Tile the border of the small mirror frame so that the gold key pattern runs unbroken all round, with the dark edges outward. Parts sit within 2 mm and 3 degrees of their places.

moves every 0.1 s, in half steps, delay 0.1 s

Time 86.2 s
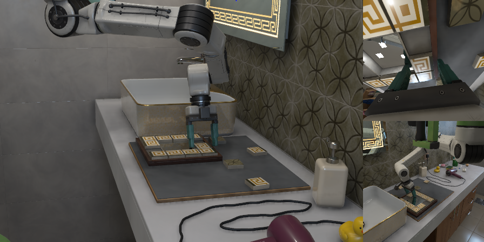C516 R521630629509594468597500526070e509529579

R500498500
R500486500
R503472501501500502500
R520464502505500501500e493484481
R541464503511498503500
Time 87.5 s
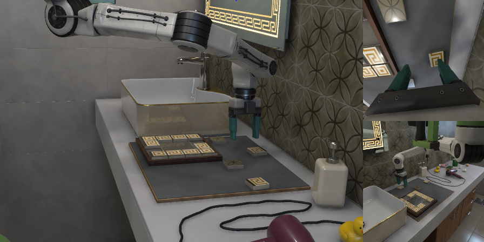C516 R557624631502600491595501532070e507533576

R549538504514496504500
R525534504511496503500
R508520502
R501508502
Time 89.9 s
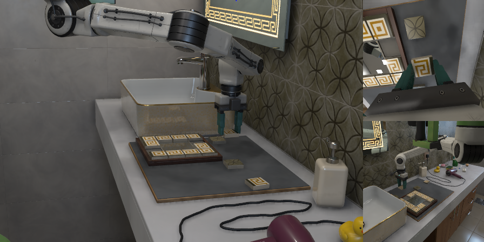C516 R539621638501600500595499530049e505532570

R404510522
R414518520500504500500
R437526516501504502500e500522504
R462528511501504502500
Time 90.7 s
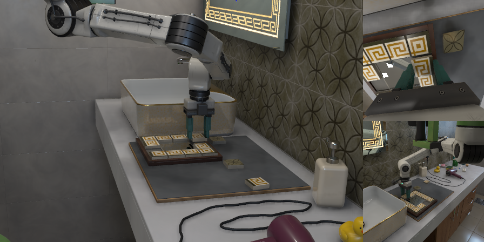C516 R517627643500600501597499526049e504534569

hold
R503508501
R501518502497498499500
R500522500
R499518498
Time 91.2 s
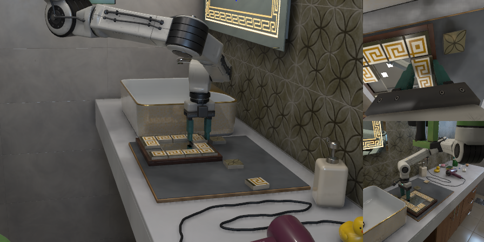C516 R517630644500600500596500527049e504535569

hold
R500502500
hold
hold
R500502500500500500521
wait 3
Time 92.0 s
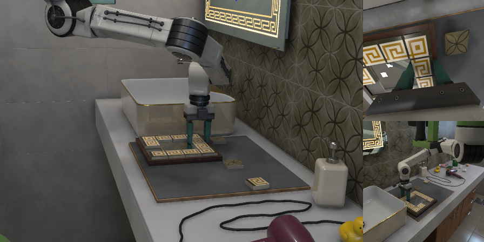C516 R517631643501600500596499527049e504537570

hold
hold
hold
hold
R500492500
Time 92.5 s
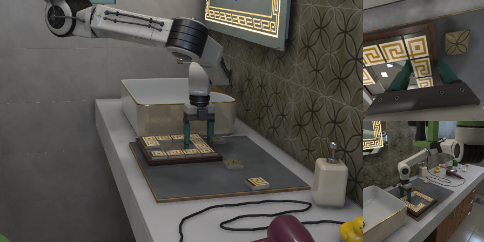C516 R517631643501600500596500526070e504537570

R500478500
R506466487
R516460465495498499500
R527462440492498498500
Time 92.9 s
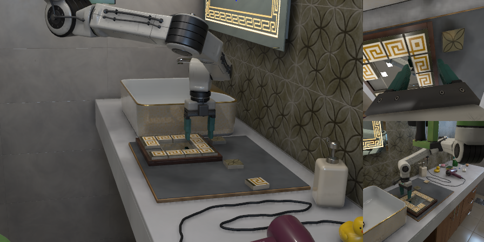C516 R518627641501600499596499527070e504534569

R540468418489498497500
R547478402489498497500
R549486399489496497500
R548490397489496497500
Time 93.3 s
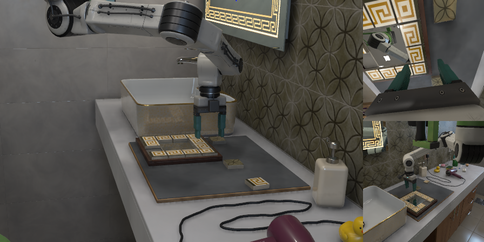C516 R527621624503600492596499529070e500526560

R548494397489496497500
R548496397489498497500
R549500399489498497500
R549504399489496497500
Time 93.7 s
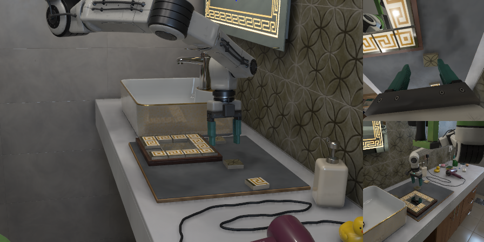C516 R537620602505599484595500531070e494522552

R549506399491496496500
R549508399490496494500
R548514400488496495500
R545520404489498497500
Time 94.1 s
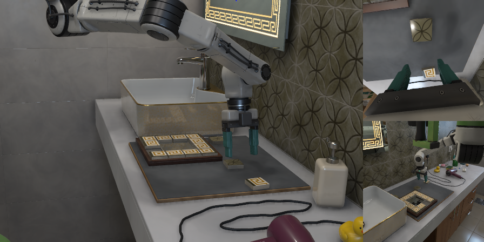C516 R548621581508597477594500534070e490522547

R543526412491498496500
R533532430491496496500
R520534456491496496500
R511526479493498497500
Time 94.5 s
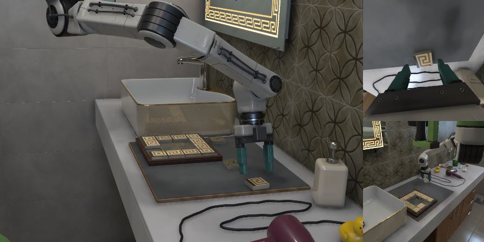C516 R555627563510595471593501536070e489526546

R505512492
hold
hold
hold
R498510501499500498460
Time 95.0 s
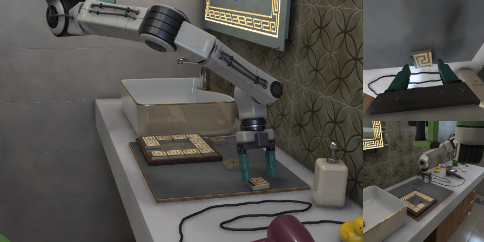C516 R557630562512594469593500536070e490529546

R497520499499500498460
R498518501500500500460
hold
hold
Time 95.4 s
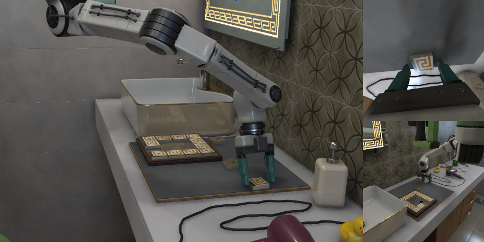C516 R556633562512594469593500536066e490530547

R500498500502500499460
R500498500500500500460
R500496500500500500490
R498486501500500500490
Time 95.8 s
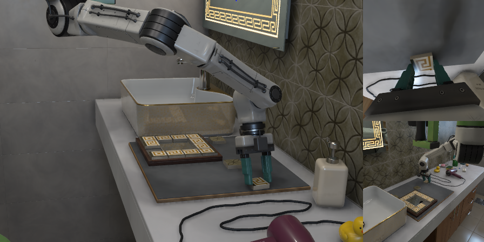C516 R556633562512594469593500536049e490531547

R496474500500500500490
R486462511
R469454523500502500500e487464487
R447454541500504500500e484462484
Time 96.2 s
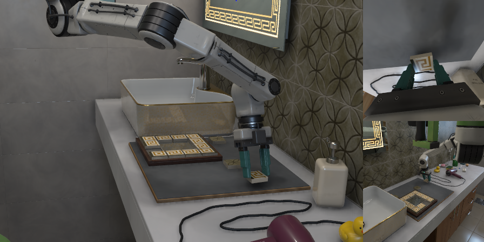C516 R554627563512594469593500536049e489527546

R428464552500504500500e486462488
R420474561e493464497
R418480562501504502500
R416484562
